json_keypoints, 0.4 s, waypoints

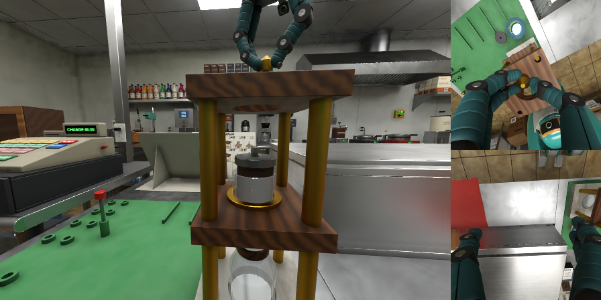R 377 -321 360, 0 0 -100, 0 100 0, 126, tips 0 -75 146, 12 74 147, -12 74 147. L 446 -38 381, 0 0 -100, -54 -84 -1, 9, tips 0 12 144, 12 -14 145, -12 -14 146. Base. Head 5 7. Camera 200 7 276, 99 8 -13, 8 -100 0
{"right": {"points": [377.8, -321.5, 479.7, 377.2, -394.3, 359.6, 377.2, -248.2, 359.9], "thumb": [0.0, -74.9, 145.6], "index": [11.5, 73.6, 146.7], "middle": [-11.5, 73.7, 146.7]}, "left": {"points": [445.5, -38.1, 501.4, 438.2, -49.7, 381.4, 453.8, -25.3, 381.5], "thumb": [0.0, 12.2, 143.8], "index": [11.5, -13.9, 145.4], "middle": [-11.5, -13.7, 145.7]}, "base": [0.0, 0.0, 0.000], "head": [0.083, 0.130]}

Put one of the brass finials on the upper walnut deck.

{"right": {"points": [377.9, -321.4, 479.7, 377.4, -394.1, 359.4, 377.3, -248.0, 359.9]}, "left": {"points": [448.3, -70.6, 482.3, 445.3, -79.2, 362.2, 455.4, -61.9, 362.4], "thumb": [0.0, -4.9, 135.8], "index": [11.5, 0.4, 139.5], "middle": [-11.5, 1.6, 139.6]}}
